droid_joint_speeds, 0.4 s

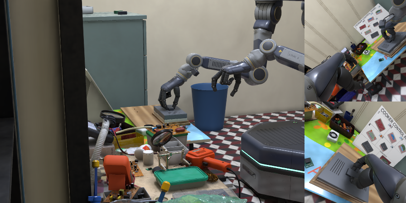R joints -34 25 39 82 -12 -62 -7, 577 -152 389, 5 -1 -100, 100 2 5, 18, tips 15 29 124, 24 62 125, 7 62 125, -10 43 56, -22 42 51. L joints 79 42 -111 129 4 -64 44, 429 132 509, 30 -7 -95, -93 20 -31, 57, tips 15 -10 124, 23 -83 125, 6 -83 125, -10 -41 66, -21 -39 59. Torso joints 169. Base. Camera 1129 1889 903, -22 -95 -23, -97 23 -2

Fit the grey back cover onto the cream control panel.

[0.01, 0.02, -0.01, 0.03, -0.01, -0.04, -0.01, 0.96, 0.000, 0.000, 0.000, 0.000, 0.000, 0.000, 0.000, 0.000, 0.000, 0.000, 0.000, 0.000, 0.000, 0.000, 0.000, 0.00, 0.00, 0.00, 0.00, 0.00, 0.00, 0.00, 0.40, 0.000, 0.000, 0.000, 0.000, 0.000, 0.000, 0.000, 0.000, 0.000, 0.000, 0.000, 0.000, 0.000, 0.000, 0.000, -0.001, 0.000, 0.000, 0.000]
